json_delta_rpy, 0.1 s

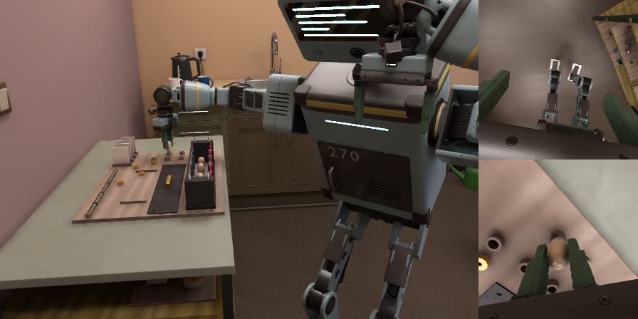R 120 -815 57, 0 0 -100, -98 -21 0, 23. L 401 161 353, 0 0 -100, 0 -100 0, 110. Base. Camera 1127 391 546, -73 -60 -34, -63 78 -3

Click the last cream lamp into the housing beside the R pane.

{"right": {"position": {"x": 1.0, "y": 10.0, "z": 14.3}, "rotation": {"roll": 0.0, "pitch": 0.0, "yaw": -1.0}, "grip": 0.00}}
